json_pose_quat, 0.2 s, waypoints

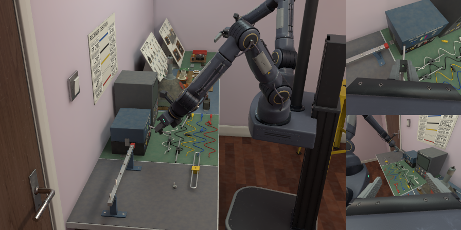R 384 -280 358, 24 93 -28, 97 -23 7, 110. L 498 434 172, 62 -21 -76, -31 -95 0, 17. Base. Camera -33 1792 958, 29 -85 -45, -94 -33 1
{"right": {"position": [0.384, -0.280, 0.358], "rotation": [0.348, -0.615, -0.513, -0.487], "gripper": 0.110}, "left": {"position": [0.498, 0.434, 0.172], "rotation": [0.057, 0.926, -0.146, 0.344], "gripper": 0.017}, "base": [0.000, 0.000, 0.000]}

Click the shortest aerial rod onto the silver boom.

{"left": {"position": [0.528, 0.462, 0.176], "rotation": [0.024, 0.936, -0.065, 0.344], "gripper": 0.000}}
